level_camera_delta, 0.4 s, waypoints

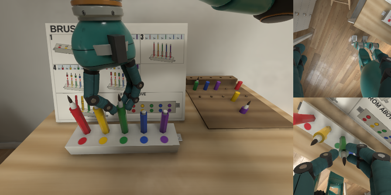R -59 148 174, 1 100 0, 77 0 64, 13, tips 0 -15 146, 12 15 146, -12 15 146. L -410 -141 -45, 0 100 0, 91 -1 41, 126, tips 0 75 145, 12 -74 147, -12 -74 147. Base. Head -24 37. Camera 277, 0 60 80, 100 0 0

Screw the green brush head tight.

R501491499499414500507t500496500i500503500m500502500 L500500500 B500500500 E501499
